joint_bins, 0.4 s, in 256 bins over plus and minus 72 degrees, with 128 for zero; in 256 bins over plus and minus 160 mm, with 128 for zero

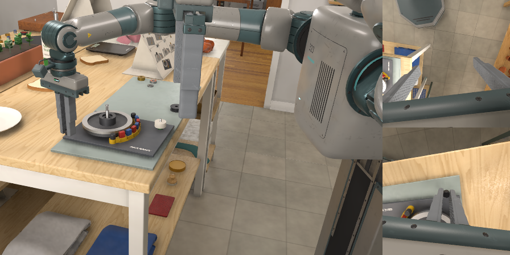R joints 90 25 -94 72 -89 86 -8, 733 -167 64, 1 0 -100, 82 -58 1, 15. L joints 132 48 -100 116 125 -98 68, 459 244 352, 0 0 -100, 0 100 0, 128. Torso joints 711. Base. Camera 514 784 565, -12 -88 -45, -99 9 7

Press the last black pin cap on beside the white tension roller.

132 147 127 165 129 128 147 0 128 128 128 128 128 128 128 255 128 128 128 128
